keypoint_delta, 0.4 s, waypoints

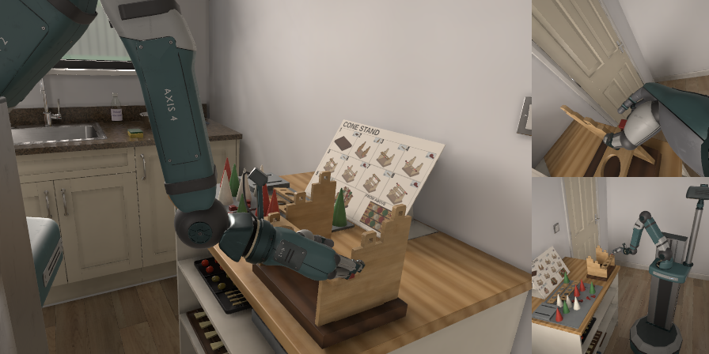R 135 301 545, 66 34 67, 66 17 -74, 30, tips 15 16 124, 15 78 126, 6 43 74. Base. Camera 473, 1 31 95, 100 -4 0

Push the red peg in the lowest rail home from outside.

R500529500504502495498498502t501501500m500500500 B500500500
